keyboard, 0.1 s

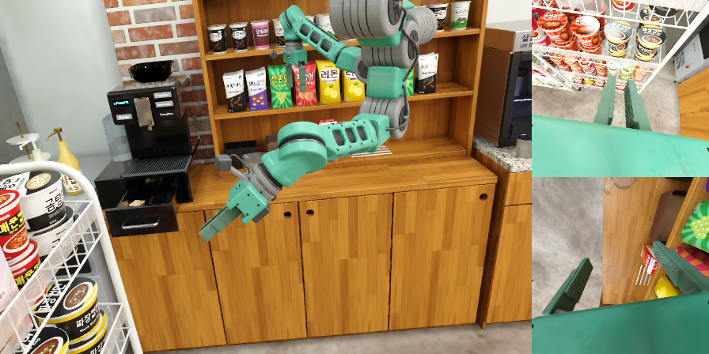R 86 336 1597, -1 100 0, -38 -1 92, 104. L -153 393 647, -80 59 -12, -3 17 99, 16. Base. Camera 719, -4 40 91, 100 9 0

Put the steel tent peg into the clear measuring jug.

B -1 1 -3.2
